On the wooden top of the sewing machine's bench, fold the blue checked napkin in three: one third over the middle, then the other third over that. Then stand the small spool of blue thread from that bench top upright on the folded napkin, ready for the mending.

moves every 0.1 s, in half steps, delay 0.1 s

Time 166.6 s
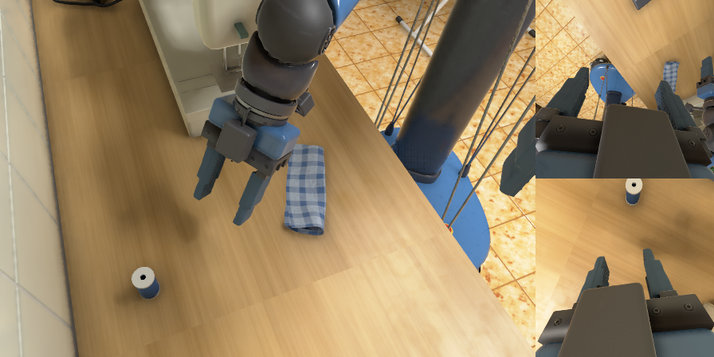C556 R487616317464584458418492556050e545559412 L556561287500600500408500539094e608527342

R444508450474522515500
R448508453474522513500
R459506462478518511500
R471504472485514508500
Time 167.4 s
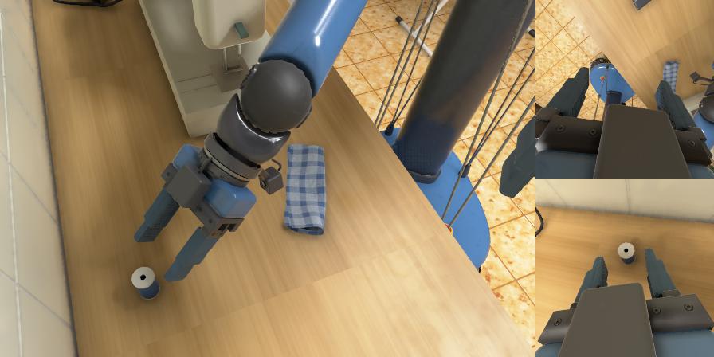C556 R471619302443565450434500575054e539552399 L556561287500600500408500539094e608527342

hold
hold
R500498500 L500502500
Re501512504 L500508500e500508500
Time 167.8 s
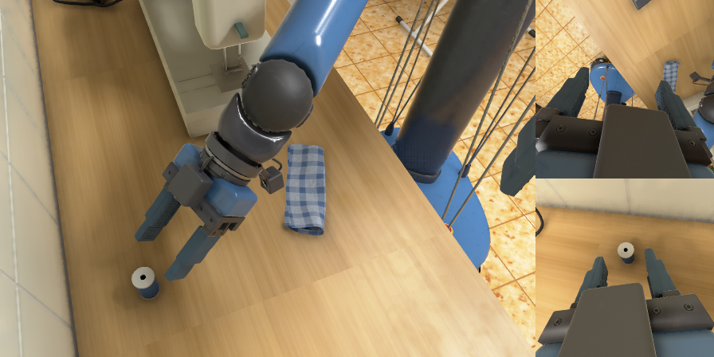C556 R471619303443565450434500575054e539553399 L556561287500600500408500539094e608527342

Re505524509 L500516500e500518500
R502498500e505534511 L500524500e500526500
Re505538511 L500528500e500530500
Re505540511 L500532500e500536500
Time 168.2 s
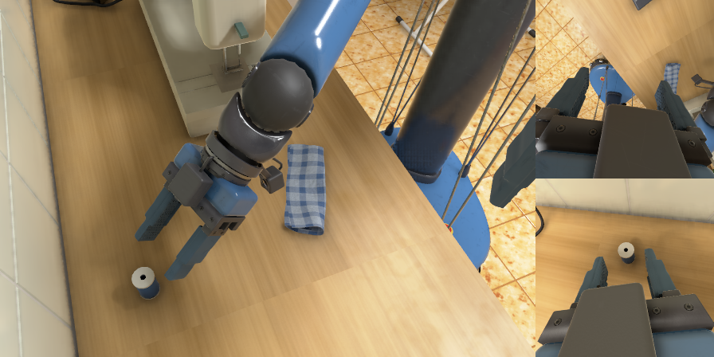C556 R471619303443565450434500575054e540557400 L556565287500600500408500539094e608531342

Re505540509 L500534500e500536500
Re503538506 L500534502e500536500
R500500500e501534506 L500530502e500532500
Re501526504 L500522500e500524500
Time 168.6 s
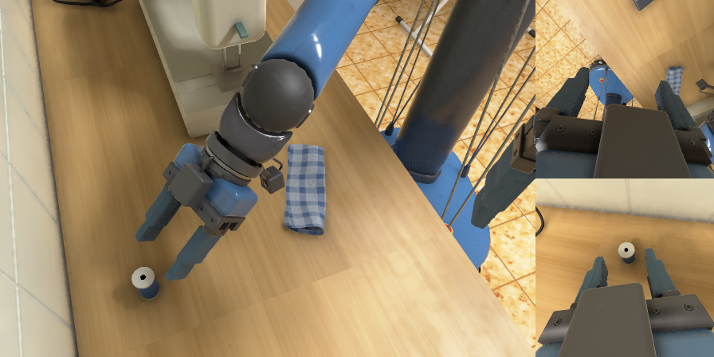C556 R471619303443565450434500575054e541566402 L556573287500600500408500539094e608539342

L502514500e500516500
hold
hold
L500500500
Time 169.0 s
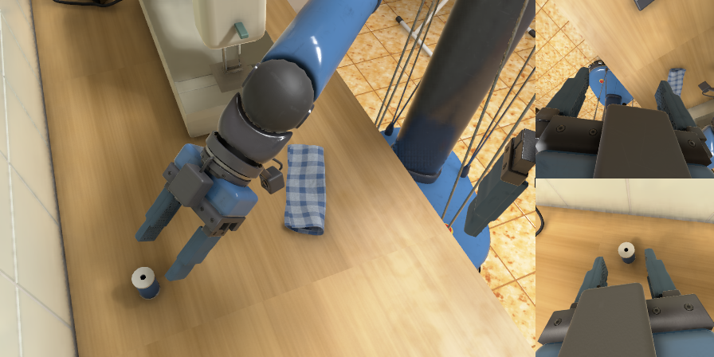C556 R471619303443565450434500575054e541570403 L556576287500600500408500539094e608542342

hold
hold
R491514495500500500496
R481530489
R472540480
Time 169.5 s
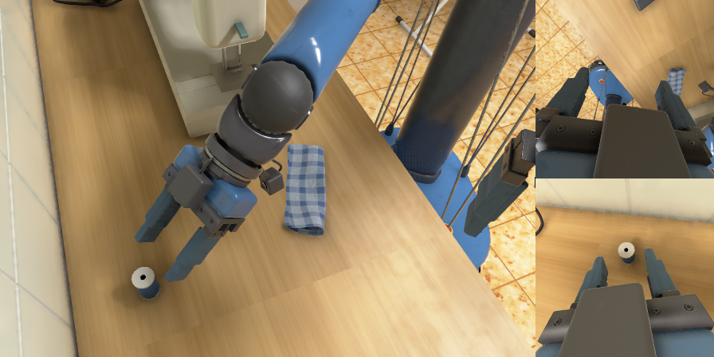C556 R471620302443565450434500575054e540569402 L556576287500600500408500539094e608542342

R467544473498500500496
R473534478
R485520488500500500496
hold
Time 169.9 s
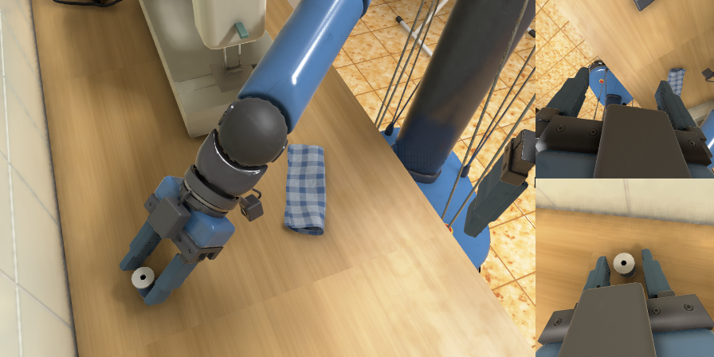C556 R464629297443564449434500575046e534563393 L556576287500600500408500539094e608542342

R500500500
hold
R500498500500500500496
hold
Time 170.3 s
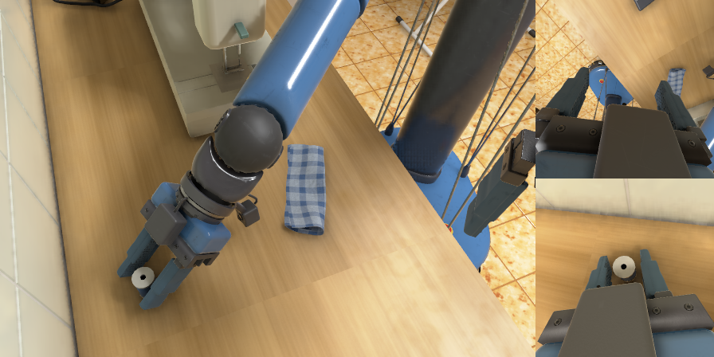C556 R464629297442564449434500575042e533561391 L556576287500600500408500539094e608542342

R500500500500500500496
hold
R502500502500500500496
hold
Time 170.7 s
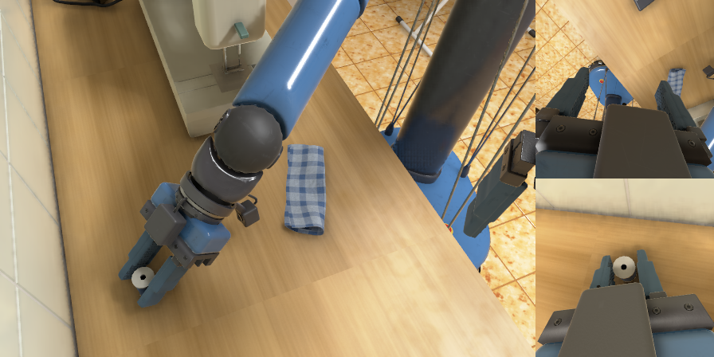C556 R464630297442564449434500575034e533561391 L556576287500600500408500539094e608542342

R500498500500500500496
R500498500
R500500500500500500496
hold
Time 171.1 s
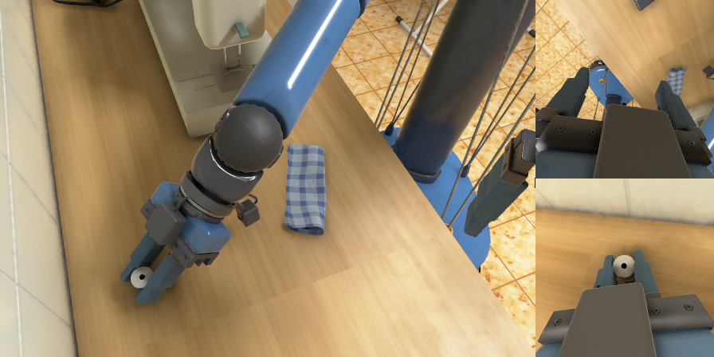C556 R464629297442564449434500575027e533562391 L556576287500600500408500539094e608542342

R500498500
R500488500
R500478500500500500506
R502466500
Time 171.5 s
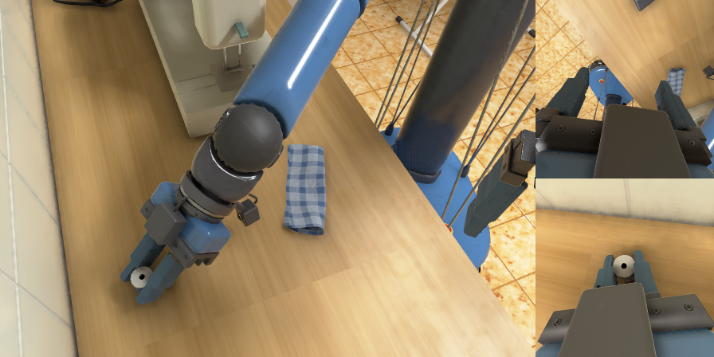C556 R464629297443564449434500575026e534562392 L556576287500600500408500539094e608542342

R502462502
R500474502
hold
hold
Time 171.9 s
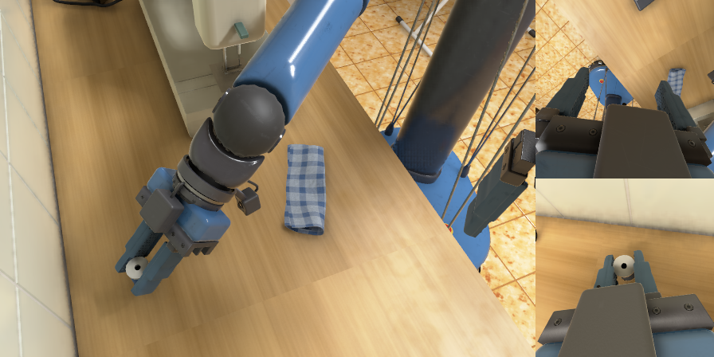C556 R464622297443564449434500575026e535564394 L556576287500600500408500539094e608542342

hold
R517488512
R536476529
R558480546
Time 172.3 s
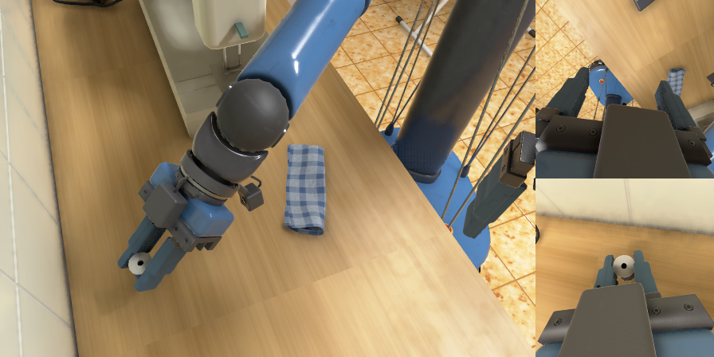C556 R466621299443564449434500575026e536565396 L556576287500600500408500539094e608542342

R571488556
R579496561
R579500561
R579502561
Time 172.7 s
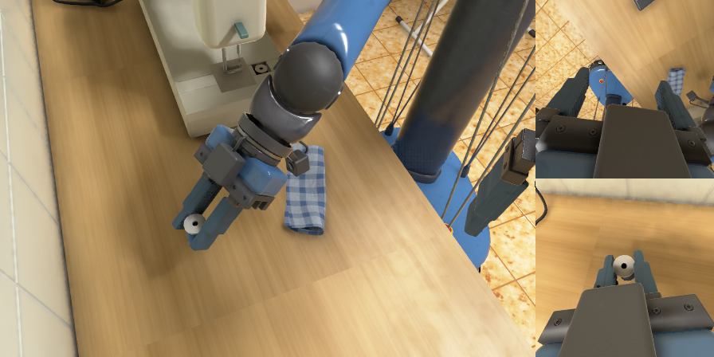C556 R482618311443564449434500575026e547574411 L556576287500600500408500539094e608542342

R579502561
R577500561
R577502561
R579504561
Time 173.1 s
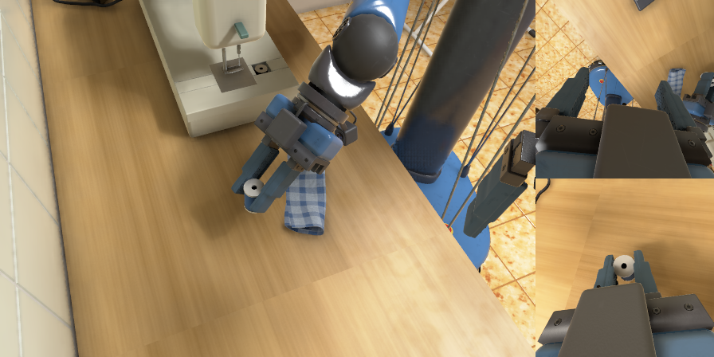C556 R499618324442564449434500575026e556578428 L556576287500600500408500539094e608542342

R575506560
R564512551
R548518537
R526528520
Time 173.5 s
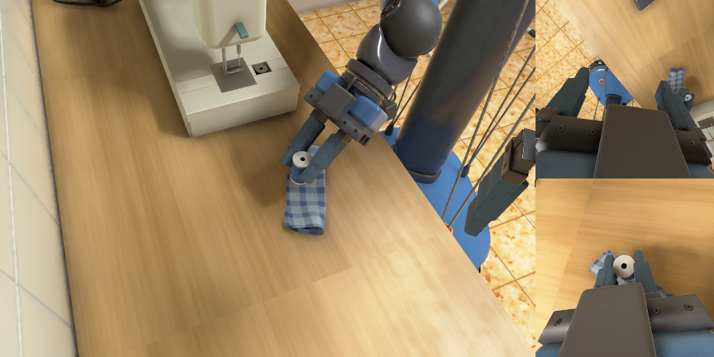C556 R514620336442564449434500575026e560579444 L556576287500600500408500539094e608542342

R507534505
R500532500
R500524498
R500516500
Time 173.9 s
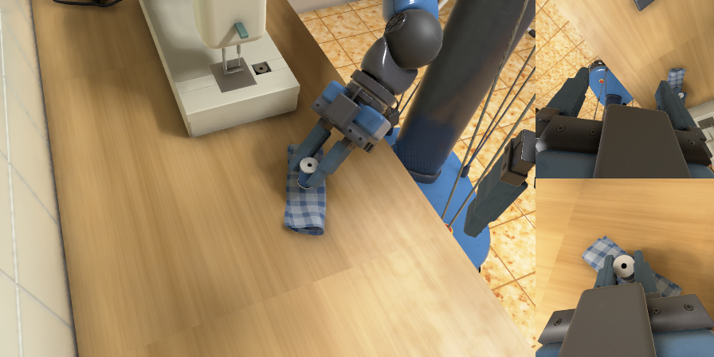C556 R516627338442564449434500575026e560578446 L556576287500600500408500539094e608542342

R500510502
R500504502
hold
hold
R500500500500500500516
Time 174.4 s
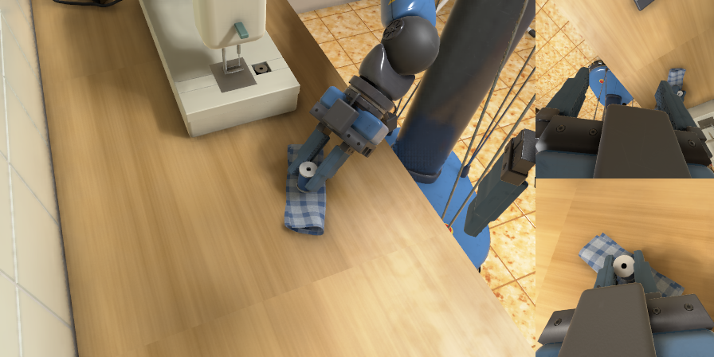C556 R516629338442564449434500575026e560578446 L556576287500600500408500539094e608542342

hold
hold
hold
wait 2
R506494503
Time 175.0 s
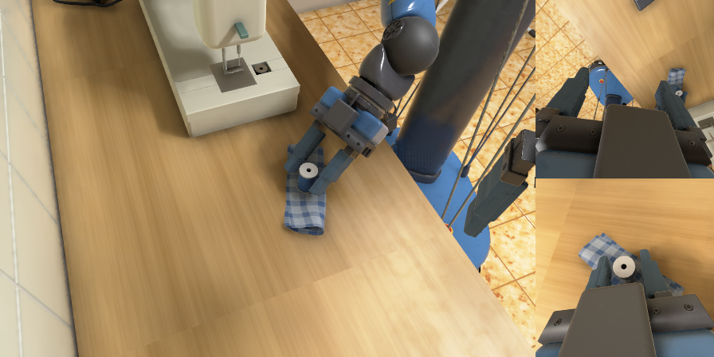C556 R516629338442564449434500575042e560578446 L556576287500600500408500539094e608542342

R511484508
R520468517500500500504
R529450526
R534438533500500500503
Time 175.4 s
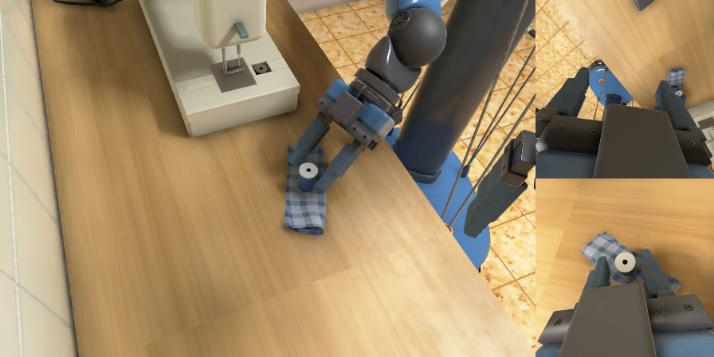C556 R518625339443564449434500575046e560578448 L556576287500600500408500539094e608542342

R534434533
R531442526
R524456519
R515472512
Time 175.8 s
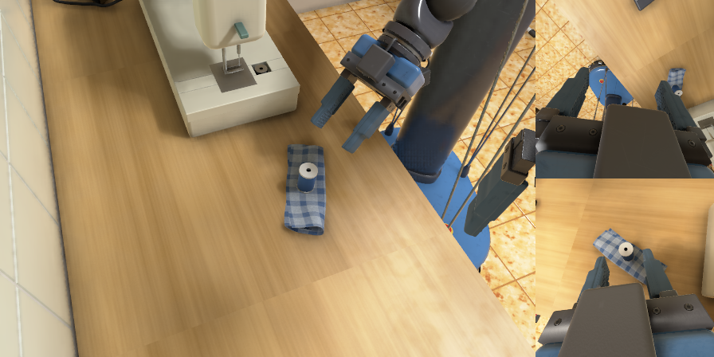C556 R526612346443564449434500575049e559577456 L556576287500600500408500539094e608542342

hold
R500498500
hold
hold
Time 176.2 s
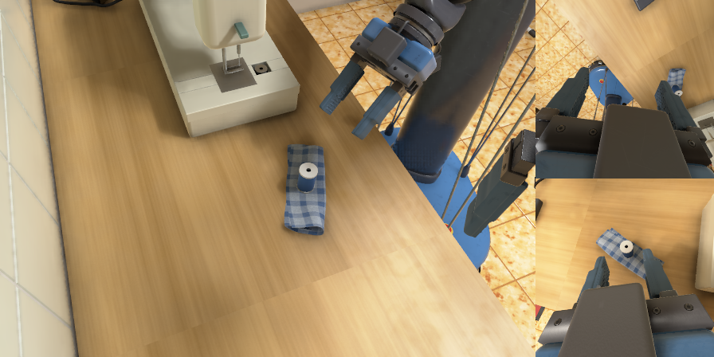C556 R527608348443564449434500575049e558577457 L556576287500600500408500539094e608542342

hold
hold
hold
hold
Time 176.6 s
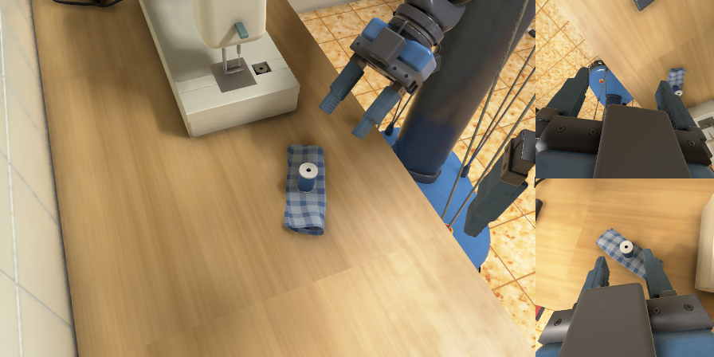C556 R527608348443564449434500575049e558577457 L556576287500600500408500539094e608542342

hold
hold
hold
hold
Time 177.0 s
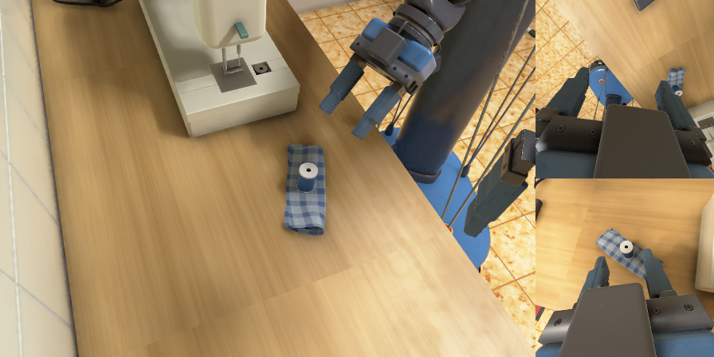C556 R527608348443564449434500575049e558577457 L556576287500600500408500539094e608542342

done
